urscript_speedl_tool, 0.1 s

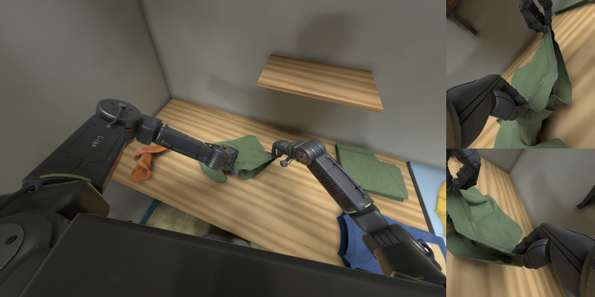R 236 580 363, -1 100 4, -35 -4 93, 0, tips 12 32 106, 19 42 105, 4 46 105, -11 39 102, -24 40 92. L 42 606 343, 2 100 3, -54 3 -84, 0, tips 11 -32 105, 18 -42 105, 3 -45 106, -10 -38 102, -23 -40 92. Base. Head 10 55. Camera 743, 0 82 57, 100 0 0

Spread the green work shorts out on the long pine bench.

speedl(in_tool([0.002, -0.070, -0.120, -0.10, -0.02, 0.22]), a=5) # right
rq_move(255) # right
set_thumb([0.000, 0.000, 0.000]) # right
set_index([0.000, 0.000, 0.000]) # right
set_middle([0.000, 0.000, 0.000]) # right
set_ring([0.000, 0.000, 0.000]) # right
set_little([0.000, 0.000, 0.000]) # right
speedl(in_tool([-0.018, -0.001, -0.107, 0.09, 0.03, 0.50]), a=5) # left
rq_move(255) # left
set_thumb([0.000, 0.000, 0.000]) # left
set_index([0.000, 0.000, 0.000]) # left
set_middle([0.000, 0.000, 0.000]) # left
set_ring([0.000, 0.000, 0.000]) # left
set_little([0.000, 0.000, 0.000]) # left
set_base([0.000, 0.000, 0.00])
set_head([0.00, 0.00])
